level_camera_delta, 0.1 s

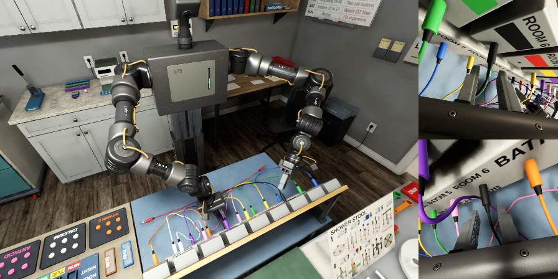R 36 814 446, 40 91 -10, -90 38 -21, 27. L 312 718 532, -32 82 -48, -57 -57 -59, 27. Base. Camera 944, -1 64 77, 100 1 0

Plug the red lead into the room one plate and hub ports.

R477473540503507505500 L489484552511489499500 B500500500
